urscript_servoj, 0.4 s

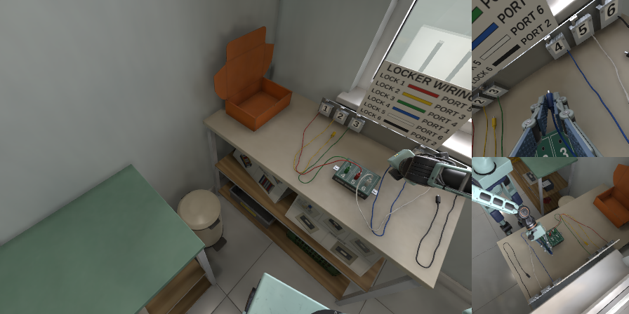R joints 53 71 54 104 -142 35 -58, 700 -122 881, 72 -7 -69, -38 -87 -31, 13. Torso joints 408. Base. Camera -14 171 1538, 55 29 -78, 47 -88 0
servoj([0.9215, 1.2387, 0.9492, 1.8108, -2.4783, 0.6029, -1.0141])
rq_move(232)
set_torso([0.408])
set_base([0.000, 0.000, 0.0000])

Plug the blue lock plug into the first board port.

servoj([1.0524, 1.3370, 1.1875, 1.8607, -2.2602, 0.6424, -0.6528])
rq_move(255)
set_torso([0.407])
